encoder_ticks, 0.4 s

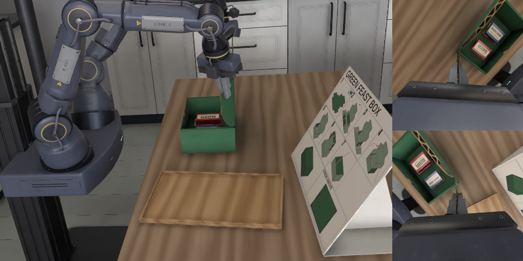R joints -25 32 -27 69 7 76 -59, 561 -160 202, 11 22 -97, 86 -51 -2, 2. L joints 10 35 39 71 -31 78 -30, 556 137 202, 12 -22 -97, -84 -55 2, 2. Torso joints 414. Base. Camera 615 -1375 699, -11 89 -45, 99 8 -8
1762,2417,1746,2828,2125,2908,1377,2,2166,2442,2488,2851,1697,2941,1704,2,414,0,0,2048

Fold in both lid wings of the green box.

1648,2368,1673,2943,2086,2797,1671,0,2107,2375,2422,2951,1681,2854,2005,0,414,0,0,2048
